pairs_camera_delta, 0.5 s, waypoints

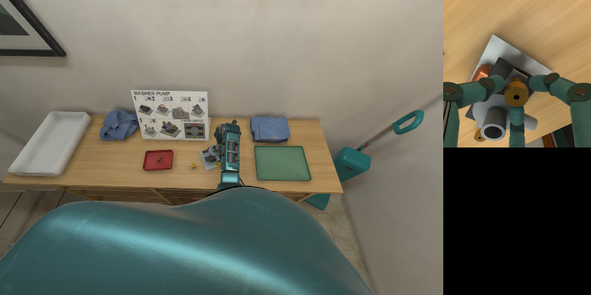R 11 -7 909, 0 50 87, 39 80 -46, 35, tips 0 -26 152, 22 13 152, -22 13 152. Base. Camera 885, 0 -50 -87

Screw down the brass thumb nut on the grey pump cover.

position x=+0 y=-14 z=-26 rotation rx=-0.5 ry=+0.0 rz=+0.0 grip=+3 thumb thumb_x=+0 thumb_y=-2 thumb_z=+0 index index_x=+1 index_y=+0 index_z=+0 middle middle_x=-1 middle_y=+1 middle_z=+0 | base forward=+0 left=+0 turn_left=+0.0
